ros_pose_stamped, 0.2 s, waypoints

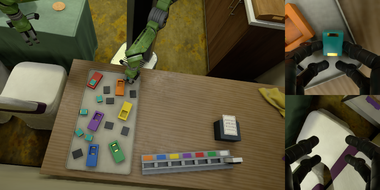R 625 -345 196, 0 0 -100, 56 83 0, 42, tips 18 -29 147, 18 29 147, -18 29 147, -18 -29 147. L 493 207 26, 0 0 -100, -99 14 0, 27, tips 19 22 146, 18 -22 146, -18 -13 144, -18 13 144. Base. Camera 947 408 981, -37 -9 -92, -45 89 10
right_pose: {position: {x: 0.6249, y: -0.3448, z: 0.1960}, orientation: {x: 0.295, y: 0.956, z: 0.002, w: 0.001}}
right_gripper: {position: 0.0417}
right_thumb: {thumb_x: 0.0184, thumb_y: -0.0290, thumb_z: 0.1467}
right_index: {index_x: 0.0184, index_y: 0.0288, index_z: 0.1466}
right_middle: {middle_x: -0.0184, middle_y: 0.0288, middle_z: 0.1466}
right_ring: {ring_x: -0.0184, ring_y: -0.0287, ring_z: 0.1466}
left_pose: {position: {x: 0.4927, y: 0.2070, z: 0.0256}, orientation: {x: -0.657, y: 0.754, z: -0.001, w: 0.002}}
left_gripper: {position: 0.0274}
left_thumb: {thumb_x: 0.0187, thumb_y: 0.0215, thumb_z: 0.1464}
left_index: {index_x: 0.0184, index_y: -0.0219, index_z: 0.1461}
left_middle: {middle_x: -0.0184, middle_y: -0.0132, middle_z: 0.1436}
left_ring: {ring_x: -0.0184, ring_y: 0.0131, ring_z: 0.1436}
base: {forward: 0.0000, left: 0.0000, turn_left: 0.000}

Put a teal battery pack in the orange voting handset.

right_pose: {position: {x: 0.6251, y: -0.3449, z: 0.1959}, orientation: {x: 0.291, y: 0.957, z: 0.000, w: 0.001}}
right_gripper: {position: 0.0422}
right_thumb: {thumb_x: 0.0184, thumb_y: -0.0286, thumb_z: 0.1466}
right_index: {index_x: 0.0184, index_y: 0.0298, index_z: 0.1466}
right_middle: {middle_x: -0.0184, middle_y: 0.0298, middle_z: 0.1466}
right_ring: {ring_x: -0.0184, ring_y: -0.0297, ring_z: 0.1466}
left_pose: {position: {x: 0.4933, y: 0.2062, z: 0.0263}, orientation: {x: -0.655, y: 0.756, z: -0.001, w: 0.004}}
left_gripper: {position: 0.0129}
left_thumb: {thumb_x: 0.0187, thumb_y: 0.0132, thumb_z: 0.1436}
left_index: {index_x: 0.0184, index_y: -0.0115, index_z: 0.1433}
left_middle: {middle_x: -0.0184, middle_y: -0.0111, middle_z: 0.1432}
left_ring: {ring_x: -0.0184, ring_y: 0.0110, ring_z: 0.1432}
